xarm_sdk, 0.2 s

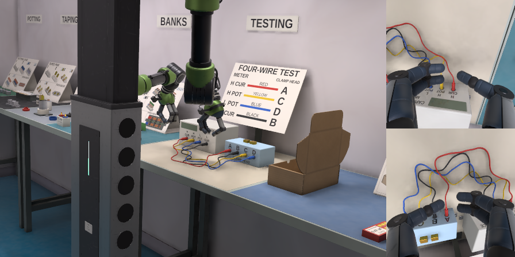R 418 43 124, 5 18 -98, -8 98 18, 20, tips 0 -19 129, 12 18 131, -12 18 130. L 419 321 124, -2 -14 -99, 8 99 -14, 20, tips 0 19 130, 12 -18 131, -12 -18 131. Base. Camera -957 -1302 528, 68 71 -19, 73 -68 5
right.set_servo_cartesian([418.1, 43.4, 123.9, 169.8, 3.8, -176.1])
right.set_gripper_position(134)
right.move_thumb(0.0, -18.9, 129.5)
right.move_index(11.5, 18.3, 130.6)
right.move_middle(-11.5, 17.8, 130.4)
left.set_servo_cartesian([419.0, 321.4, 124.4, -171.9, -0.6, 175.2])
left.set_gripper_position(137)
left.move_thumb(0.0, 19.3, 129.9)
left.move_index(11.5, -18.2, 130.9)
left.move_middle(-11.5, -17.9, 130.7)
base.move(0.0, 0.0, 0.0)

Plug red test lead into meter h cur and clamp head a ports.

right.set_servo_cartesian([417.4, 43.6, 124.8, 169.9, 3.9, -176.3])
right.set_gripper_position(132)
right.move_index(11.5, 18.4, 130.6)
right.move_middle(-11.5, 17.4, 130.5)
left.set_servo_cartesian([418.5, 321.7, 124.4, -171.9, -0.7, 175.3])
left.set_gripper_position(135)
left.move_thumb(0.0, 19.5, 129.7)
left.move_index(11.5, -18.1, 131.0)
left.move_middle(-11.5, -18.2, 130.6)
base.move(0.1, 0.0, 0.0)
